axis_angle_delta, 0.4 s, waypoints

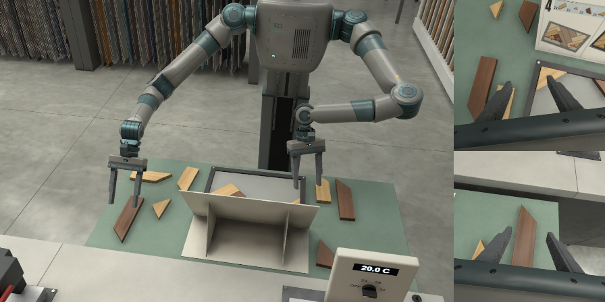R 783 -530 920, 61 -2 -79, -2 -100 1, 76. L 603 114 949, 39 15 -91, 38 -93 0, 76. Base. Camera 1749 7 1953, -78 -13 -61, -17 99 0

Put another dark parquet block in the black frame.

right position: 0.0 0.6 -1.6; rotation: 0.70 -0.14 0.70 0.2
left position: -3.2 17.7 -0.3; rotation: 0.05 -0.17 -0.98 17.3
base: 0.0 0.0 0.0
